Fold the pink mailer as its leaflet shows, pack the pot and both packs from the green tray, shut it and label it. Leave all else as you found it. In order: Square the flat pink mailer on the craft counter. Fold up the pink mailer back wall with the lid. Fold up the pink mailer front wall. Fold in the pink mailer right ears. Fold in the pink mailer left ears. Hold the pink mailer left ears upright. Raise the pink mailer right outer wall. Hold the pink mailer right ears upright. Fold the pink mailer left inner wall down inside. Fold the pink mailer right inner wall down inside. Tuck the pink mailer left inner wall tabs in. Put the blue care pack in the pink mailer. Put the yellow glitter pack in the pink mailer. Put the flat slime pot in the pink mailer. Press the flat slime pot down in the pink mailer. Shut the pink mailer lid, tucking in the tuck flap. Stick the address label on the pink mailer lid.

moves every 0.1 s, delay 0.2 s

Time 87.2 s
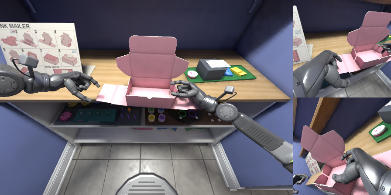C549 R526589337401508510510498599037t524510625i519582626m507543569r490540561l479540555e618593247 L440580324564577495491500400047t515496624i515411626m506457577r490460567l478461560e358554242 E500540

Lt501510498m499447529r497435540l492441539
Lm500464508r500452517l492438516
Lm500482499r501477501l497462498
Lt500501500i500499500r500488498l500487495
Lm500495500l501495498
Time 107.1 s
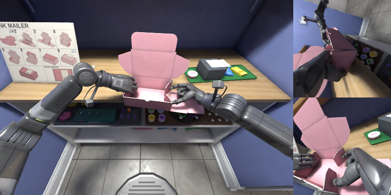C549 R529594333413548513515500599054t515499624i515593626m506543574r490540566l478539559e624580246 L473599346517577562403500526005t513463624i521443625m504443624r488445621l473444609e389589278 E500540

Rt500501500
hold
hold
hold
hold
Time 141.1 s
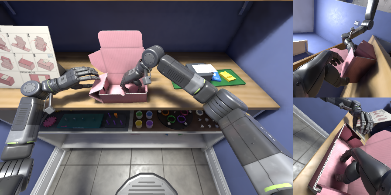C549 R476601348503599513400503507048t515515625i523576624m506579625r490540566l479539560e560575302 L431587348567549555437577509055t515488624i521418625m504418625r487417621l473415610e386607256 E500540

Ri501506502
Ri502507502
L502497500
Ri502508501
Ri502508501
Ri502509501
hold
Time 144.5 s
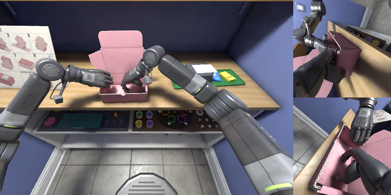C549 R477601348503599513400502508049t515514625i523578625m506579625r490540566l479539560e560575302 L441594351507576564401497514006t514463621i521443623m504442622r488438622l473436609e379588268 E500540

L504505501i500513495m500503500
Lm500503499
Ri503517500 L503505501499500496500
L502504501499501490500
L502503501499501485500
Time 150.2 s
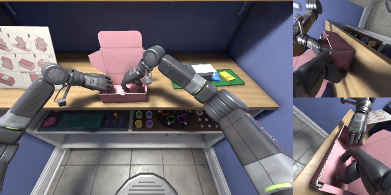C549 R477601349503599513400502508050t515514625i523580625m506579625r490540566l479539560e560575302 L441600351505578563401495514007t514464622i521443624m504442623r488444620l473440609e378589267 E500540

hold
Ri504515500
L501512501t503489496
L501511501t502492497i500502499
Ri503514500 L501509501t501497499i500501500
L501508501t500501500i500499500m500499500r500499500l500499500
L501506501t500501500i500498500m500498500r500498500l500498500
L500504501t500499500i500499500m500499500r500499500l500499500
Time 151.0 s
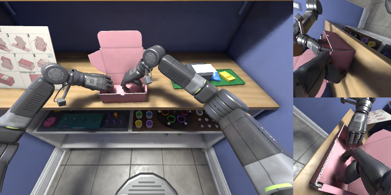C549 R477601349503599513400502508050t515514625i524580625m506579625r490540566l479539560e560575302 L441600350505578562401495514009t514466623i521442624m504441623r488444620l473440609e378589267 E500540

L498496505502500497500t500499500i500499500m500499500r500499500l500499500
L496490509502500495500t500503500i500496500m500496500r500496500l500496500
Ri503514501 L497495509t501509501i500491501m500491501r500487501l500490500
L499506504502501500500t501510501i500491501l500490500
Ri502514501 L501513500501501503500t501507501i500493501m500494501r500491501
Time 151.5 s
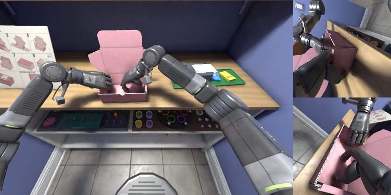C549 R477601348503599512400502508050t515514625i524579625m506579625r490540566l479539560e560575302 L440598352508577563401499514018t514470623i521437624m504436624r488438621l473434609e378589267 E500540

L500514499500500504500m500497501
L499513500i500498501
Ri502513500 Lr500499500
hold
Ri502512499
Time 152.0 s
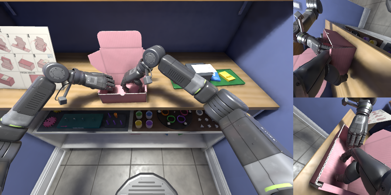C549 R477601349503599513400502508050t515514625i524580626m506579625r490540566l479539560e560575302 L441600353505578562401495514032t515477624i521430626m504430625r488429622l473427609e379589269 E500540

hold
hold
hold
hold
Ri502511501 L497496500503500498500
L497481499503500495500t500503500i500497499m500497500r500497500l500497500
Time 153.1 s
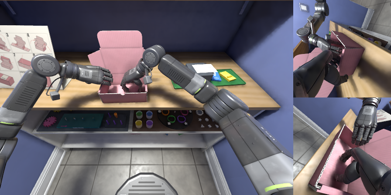C549 R477601348503599512400502507049t515514625i524578625m506579625r490540566l479539560e560575302 L441586350509577563401500513038t514480624i521426625m504426625r488426622l473424609e378584270 E500540

L497472493481481494500t500499500r500501500l500501500
L495476494479479494500t500495500i500501500m500501500r500501500
Ri502513500 L495478494479478493500t500499500l500501500
L495479494479478493500t500497500r500501500
L495480494479478493500t500493499i500504500m500502500l500501500
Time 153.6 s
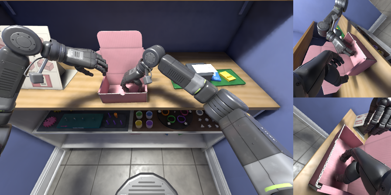C549 R477601348503599512400502507049t515514625i524578625m506579625r490540566l479539560e560575302 L439571345501592540402509483038t515479624i521426625m504426625r488426622l473424609e379574277 E500540

Ri501514501 L495480495479478493500t500500501i500499500m499500500r500501500
L494479495479478493500t500496500i500502500m500502500r500502500l500502500
L494480495479478494500t500503500
L494482495480480494500t500502500i500501500r500501500
L496488497487487496500
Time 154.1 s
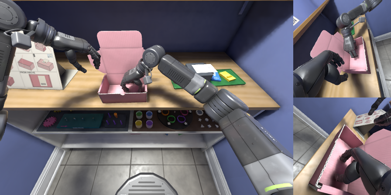C549 R477601348503599512400502507049t515514625i524578625m506579625r490540566l479539560e560575302 L436561341505600504418506444033t515475624i521428625m504427625r488427622l473425609e381565282 E500540

hold
hold
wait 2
Ri502514500
L499501500
hold
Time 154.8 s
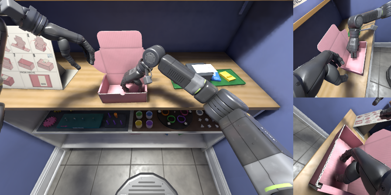C549 R477601348503599512400502507049t515514625i524578625m506579625r490540566l479539560e560575302 L435557340509599490427500431034t515478624i521428625m504428625r488428622l473426609e382563283 E500540

hold
hold
R500498499 L497497504498495496500
R499484498i502515500 L495494509496490492500e497498497
R498464498 L493493511495488490500
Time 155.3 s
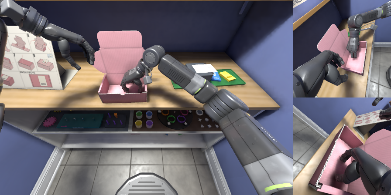C549 R477601348504599512400503507051t515514625i524583626m506579625r490540566l479539560e560575302 L435557340511599489429500430034t515478624i521428625m504428625r488428622l473426609e382563283 E500540

R502449497i499492500e496468507 L493491509495488490500
R513450496501501500500i498487500 L494492508495488490500
R526459494501502500500i498488500 L495492509495488490500
R544474492501504501500 L495493510495488490500
R559485490501505502500i500498500 L495493510495488490500
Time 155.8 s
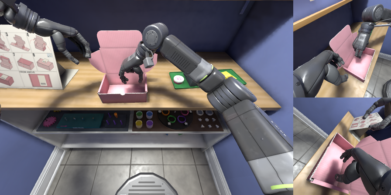C549 R481580346506599513400505509051t515514625i524581626m506579625r490540566l479539560e563563303 L432553345532594485446505416034t515478624i521428625m504428625r488428622l473426609e382563281 E500540

R568494491501505503500 L495493510495488490500
R572497494502507503500t500497500i500503500m500503500 L494493509495488490500
R572499502501514502500e554505473 L493493509495488490500
R572499510500523500500m500503500 L493494510495488490500
R571498519500529500500t500495500i500505500m500505500 L494495512495487490500
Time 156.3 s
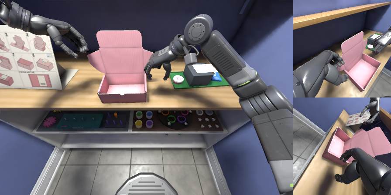C549 R514576344503599515403500523054t515512625i524581626m506581625r490540566l479539560e590567293 L429550351551584485466504406034t515478624i521428625m504428625r488428622l473426609e380563280 E500540

R568499525500531500500t500497500i500502500m500503500 L495498513495488491500i500499500
R568499528500531500500t500493500i500507500m500507500 L496499516496488491500i500501500
R568498527500532499500t500497500i500503500m500503500 L496500518498488491500m500501500r500501500l500501500
R568498526500532499500t500492500i500508500m500508500 L496502519499488491500t500496499
R566498526500532499500t500496500i500503500m500504500 L497504520500489492500t500499500
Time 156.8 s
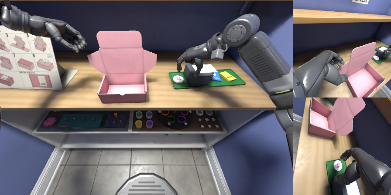C549 R550576356510599511428500570067t515506625i524588626m506588625r490540566l479539560e605565282 L427548359568573492488501401034t515478624i521429625m504429625r488428622l473426609e381565280 E500540

R564498525500532500500t500492499i500508499m500508500e508491494 L497506522501489492500t500497500
R564498525501532500500t500496499i500504499m500504500 L497507524501488492500t501494499i500503500m500501500r500501500l500501500
R563498524501532499500t500492500i500508500m500508500 L497508525501488492500t500499500i500499500m500500501
R562498524500532499500t500498500i500502500m500502500 L499507525501489492500t500496499i500502500m500502500r500501500l500502500
R561498524500532499500t500494500i500505500m500506500 L499509525501489492500t499503501i500501500m500501500r500501500
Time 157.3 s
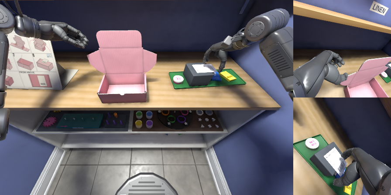C549 R584575369515599503478500598085t515497624i524597625m507597625r490540566l479539560e609561279 L425551372578562507508502400027t516472624i521430625m504430625r488430622l473427609e382569281 E500540

R556498523500530499500t500493498i500505500m500508500 L498509523501489492500t500499500
R534498514501519499500 L498505514501493495500t500503501
R512498505i500504499
L499498498500499500500
hold
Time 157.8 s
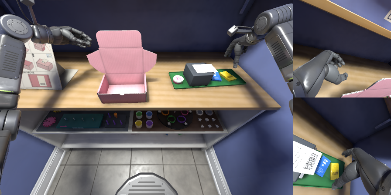C549 R606575377515599497518500598096t515488623i524604625m507606625r490540566l479539560e605557283 L425554381582554519522501402028t515474624i521431625m504431625r488430622l473429609e385573282 E500540

L500499499
hold
hold
hold
hold
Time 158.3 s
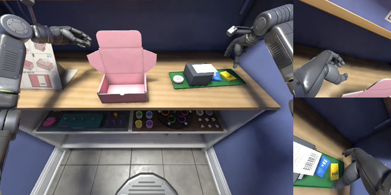C549 R606575377516599498518500598096t515488623i524606624m507606625r490540566l479539560e605557283 L425554381582554519523501403029t515475625i521431625m504431625r488430622l473429609e385572282 E500540

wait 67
R496514498
R492530498
R490540498e504517495
R491537499
R493532498
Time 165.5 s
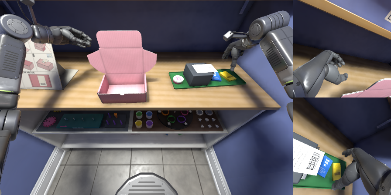C549 R604583377516599498518500598096t515488623i524606624m507606625r490540566l479539560e606562281 L425554381582554519523501403029t515475625i521431625m504431625r488430622l473429609e385572282 E500540

R494527498
R496523499
R498520499t500504501i500496501m500497500
R499511499m500495500
R500503499t500508501i500494501m500498500
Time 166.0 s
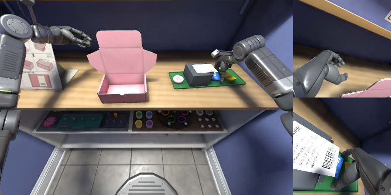C549 R601599377516599497518500598096t515488623i524606624m507606625r490540566l479539560e607569279 L425554381582554519522501403029t515475625i521431625m504431625r488430622l473429609e385572282 E500540

Rt500506501i500494500m500495500
Rm500495500
Ri500498500
Rt500505501i500498501m500499501
Rt500510501i500496501m500498500r500500498l500500498
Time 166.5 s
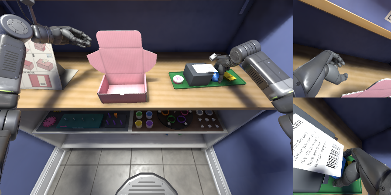C549 R601601377516599498518500598087t515496624i524597625m507599625r490540566l479539560e607569279 L425554381582554519522501403029t515475625i521431625m504431625r488430622l473429609e385572282 E500540

Rt500504500i500495500m500495500r500500501l501500500
Rt500498500i500501500m500496500r500500501
Rt500501500i500499500m499500500r500500501l500500501
Rt501509501i500498501m499500500r500500498l500500499
Rt501515501i499494501m500497500r500500497l500500497
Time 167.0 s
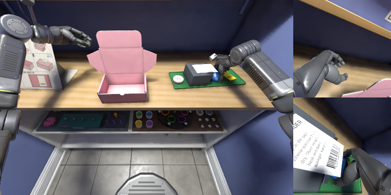C549 R601601377516599498518500598084t515497624i524596625m506596626r490540566l479539560e607569279 L425554381582554519523501403029t515475625i521431625m504431625r488430622l473429609e385572282 E500540

Rm501495500r500500497
Rt500512501i499492501m501494500r500500497l501500497
Ri500492501r500500497
Rm500494500r500500497l501501498
Rr500500497l500500498
R500497499
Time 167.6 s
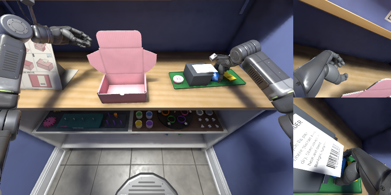C549 R601601377516599498518500598080t515501625i524596626m507596625r490540561l479539556e607569279 L425554381582554519523501403029t515475625i521431625m504431625r488430622l473429609e385572282 E500540

R501489499r500501497l500500498
R502478498
R506463498
R509452497r499501499l500501499
R511447497
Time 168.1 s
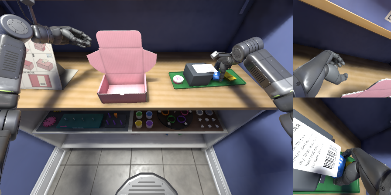C549 R601595377516599498518500598080t515501625i524596626m507596625r491541558l479540553e607566280 L425554381582554519522501403029t515475625i521431625m504431625r488430622l473429609e385572282 E500540

R510451497
R507468498r500501499l500501499
R503487498
hold
hold
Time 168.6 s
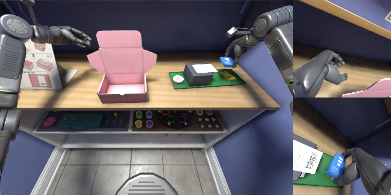C549 R606574376515599498518500598080t515501625i524596626m507596625r490542557l478541552e606558282 L425554381582554519523501403029t515475625i521431625m504431625r488430622l473429609e385573282 E500540

hold
hold
hold
R501498498
hold
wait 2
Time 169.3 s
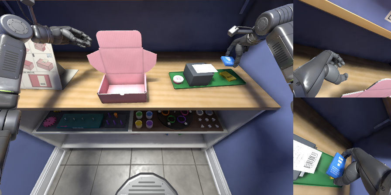C549 R606574376516599498518500598080t515501625i524596626m507596625r490542556l478541551e606558282 L425554381582554519522501403029t515475625i521431625m504431625r488430622l473429609e385572282 E500540

R472499488500487500500e507503493
R445500477500473500500
R431501471500467500500
R430500471500466500500
R430500472499466500500 L500499499
R431501472499466501500
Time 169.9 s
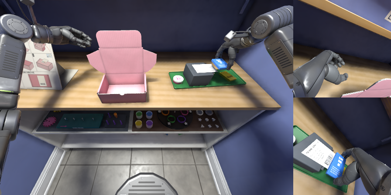C549 R585575368516599503483499599080t515501625i524596626m507596625r490542556l478541551e610562278 L425554381582554519522501403029t515475625i521431625m504431625r488430622l473429609e385572282 E500540

R432501472499467501500e492505507
R431500472500467501500e488504511
R431499472500467501500e484503515
R430500472500466501500e478506519
R432500473499466500500
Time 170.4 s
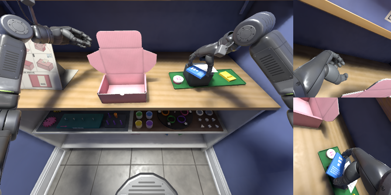C549 R550576355512599511431500572080t515501625i524596626m507596625r490542556l478541551e605565282 L425554382582554519522501403029t515475625i521431625m504431625r488430622l473429609e385573283 E500540

R433500474499468500500
R432500478500471501500
R432500484500476501500
R433500492500485501500
R433500497500492500500
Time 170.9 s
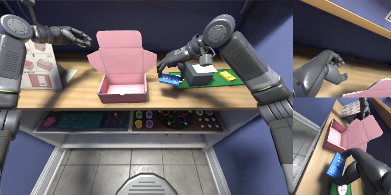C549 R515576343504599516403500524080t515501625i524596626m507596625r490542556l478541551e588567294 L425554381582554519523501403029t515475625i521431625m504431625r488430622l473429609e385573282 E500540

R433500500500495500500
R434500502500496501500e447490516
R441505503500496501500
R452512503501497501500
R468523503501498501500
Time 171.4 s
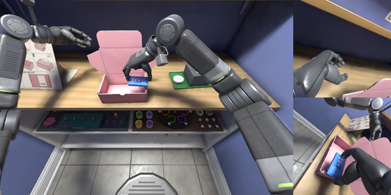C549 R480577342502599515401501510080t515501625i524596626m507596625r490542556l478541551e562563303 L425554381582554519523501403029t515475625i521431625m504431625r488430622l473429609e385573282 E500540

R482533503
R493540503
R499539503
R501532502
R501523500
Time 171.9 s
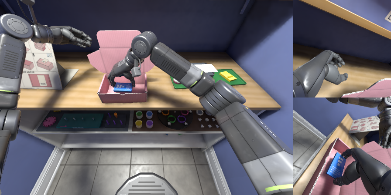C549 R467592344501599515400500508080t515501625i524596626m507596625r490542556l478541551e555571302 L425554381582554519523501403029t515475625i521431625m504431625r488430622l473429609e386572282 E500540

R501511499
hold
hold
hold
hold
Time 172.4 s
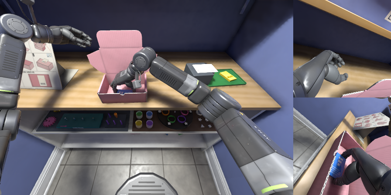C549 R467601345501599516400500508080t515501625i524596626m507596625r490542556l478541551e555575301 L425554381582554519522501403029t515475625i521431625m504431625r488430622l473429609e386572282 E500540

R502498499
hold
R502498500
hold
R501499499
hold
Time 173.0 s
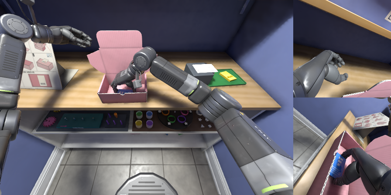C549 R467601345501599516400500508080t515501625i524596626m507596625r490542556l478541551e556575301 L425554381582554519523501403029t515475625i521431625m504431625r488430622l473429609e386572282 E500540

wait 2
Rt501509500i499495500m500496500r500501500
Rt500503500i500498500m500499500
R501498499t500499500i500501500m500501500r500499500
Ri500501500m500502500r500499500
Rt500499500i500502500m500502500
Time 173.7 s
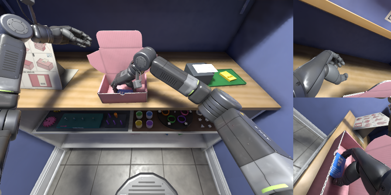C549 R467601345501599516400500508082t515500625i524596625m507597625r490542556l478541551e556575301 L425554381582554519522501403029t515475625i521431625m504431625r488430622l473429609e386572282 E500540

hold
hold
hold
Rt500497500i500501500m500501500r500499502l500499502
Rt500492499i500505500m500506500r500499506l501498505
Rt500492499m500506500l500499504
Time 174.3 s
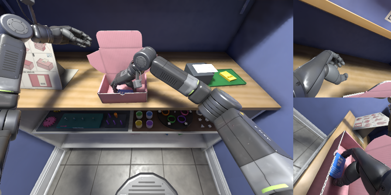C549 R467601345501599516400500508086t515498625i524599625m507599625r490541557l478541552e556575301 L425554381582554519522501403029t515475625i521431625m504431625r488430622l473429609e386572282 E500540

Rt500494499i500504499
Rr500500502l500500502
Rr500500502
Ri500503499r500500502
R501497499r500500502l500500502
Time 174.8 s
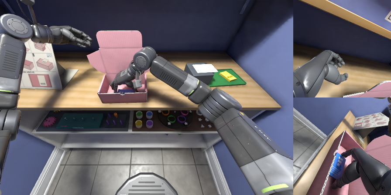C549 R467601345501599516400500508096t515489623i524601626m507604625r490541563l478540557e556575301 L425554381582554519523501403029t515475625i521431625m504431625r488430622l473429609e386572282 E500540

R501492499r500500502
R501473497500501500500
R503454495500502500500l501500501e498473506
R510449494500503500500e505471505
R522456495500503500500
R541470495500503500500
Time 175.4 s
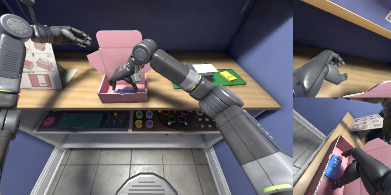C549 R468588344501599516400500510096t515489623i524603625m507604625r490541566l479540559e556566303 L425554381582554519522501403029t515475625i521431625m504431625r488430622l473429609e386572282 E500540

R557481496500503500500l500499500
R569490495500503500500
R573495495500503500500
R576497499499504500500
R575498504499506500500e551502476
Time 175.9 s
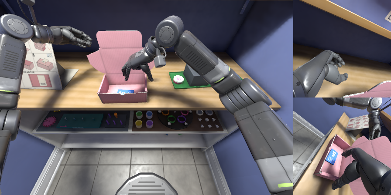C549 R493577342502599516401499515096t515489623i524603625m507605625r490541566l479539559e578566298 L425554381582554519522501403029t515475625i521431625m504431625r488430622l473429609e385572282 E500540

R573499511500511499500
R572499517500517499500m500501500
R572499521499520500500
R572499524499520500500
R570499525500520499500
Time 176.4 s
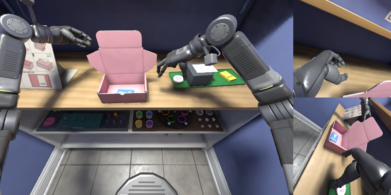C549 R530576347505599515406500534096t515489623i524603625m507605625r490541566l479539559e601566286 L425554381582554519522501403029t515475625i521431625m504431625r488430622l473429609e385572282 E500540

R570499526501520499500t500499500i500503499
R570499526500520500500e515492486
R571499526500520500500
R569498525501520499500
R569499525501520499500m500501500
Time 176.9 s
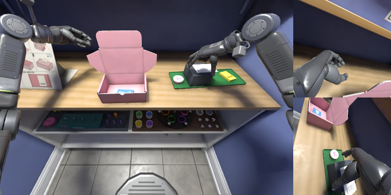C549 R567576360509599511424500565096t515488623i524605625m507605625r490541566l479539559e610563278 L425554381582554519523501403029t515475625i521431625m504431625r488430622l473429609e385572282 E500540

R570498526500520499500
R568498525500520499500
R566498525501520499500
R563498524501518499500
R543498516501512499500
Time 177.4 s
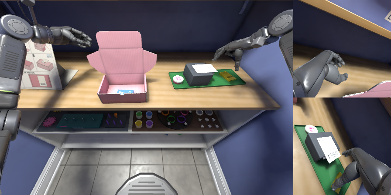C549 R603576373513599507452500587096t515488623i524605624m507606625r490541566l479539559e608558280 L425554381582554519523501403029t515475625i521431625m504431625r488430622l473429609e385573282 E500540

R517498506
R501498501
hold
hold
hold
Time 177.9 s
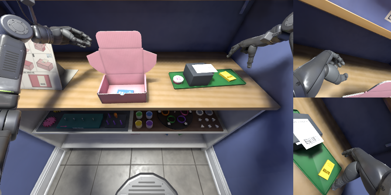C549 R618576379514599506464500593096t515488623i524605624m507606625r490541566l479539559e604554284 L425554381582554519523501403029t515475625i521431625m504431625r488430622l473429609e385573282 E500540

R499499499500501500500
R498499499
R498499498500500500500
R498499498
hold
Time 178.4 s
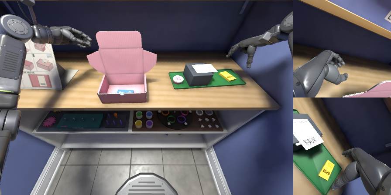C549 R617576379515599506465500594096t515488623i524605624m507606625r490541566l479539559e604554284 L425554381582554519523501403029t515475625i521431625m504431625r488430622l473429609e385573282 E500540

hold
R500514498
R500530497m500499500
R500538497e508520491
R500535497
R500531497
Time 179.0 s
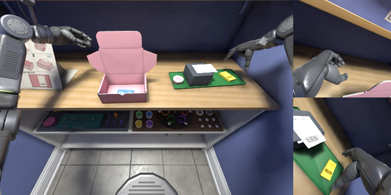C549 R617584378515599506465500594096t515488623i524605624m507606625r490541566l479539559e607560281 L425554381582554519522501403029t515475625i521431625m504431625r488430622l473429609e385573282 E500540

R500527498
R500521499
R500518498t500504501i500497501m500497500
R499510498t500505501i500495501m500495500
Rt501503501i500497501m499500500
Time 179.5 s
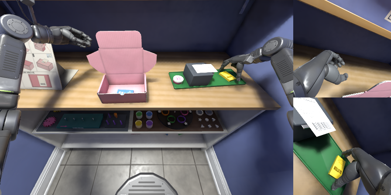C549 R617599378515599506465500594096t515488623i524605624m507605625r490541566l479539559e608566278 L425554381582554519522501403029t515475625i521431625m504431625r488430622l473429609e385572282 E500540

Rt501506502i500498500m500498500
R500499499t500510502i500498500m500496500r500500497l500501498
Rt500513503i500496501m500493501l501500497
Rr500500497l501501497
Rt500507500i500498500m500497500r500500497l501501498
